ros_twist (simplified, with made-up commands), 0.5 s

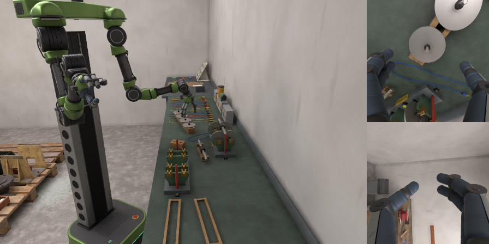R 603 -463 1410, 91 -42 -2, 2 -1 100, 30, tips 0 -24 145, 12 23 146, -12 23 146. L 408 560 1006, 0 0 -100, 26 97 0, 112, tips 0 65 146, 12 -64 147, -12 -64 147. Base. Camera 1255 -1022 1600, -46 82 -35, 87 49 -2

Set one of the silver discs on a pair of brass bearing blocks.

right_twist: {linear: {x: 0.000, y: 0.000, z: 0.000}, angular: {x: 0.00, y: 0.00, z: 0.00}}
right_gripper: {position: 0.030}
right_thumb: {thumb_x: 0.000, thumb_y: 0.000, thumb_z: 0.000}
right_index: {index_x: 0.000, index_y: 0.000, index_z: 0.000}
right_middle: {middle_x: 0.000, middle_y: 0.000, middle_z: 0.000}
left_twist: {linear: {x: 0.000, y: -0.003, z: -0.126}, angular: {x: 0.01, y: -0.02, z: 0.00}}
left_gripper: {position: 0.112}
left_thumb: {thumb_x: 0.000, thumb_y: 0.000, thumb_z: 0.000}
left_index: {index_x: 0.000, index_y: 0.000, index_z: 0.000}
left_middle: {middle_x: 0.000, middle_y: 0.000, middle_z: 0.000}
cmd_vel: {linear: {x: 0.000, y: 0.000}, angular: {z: 0.000}}
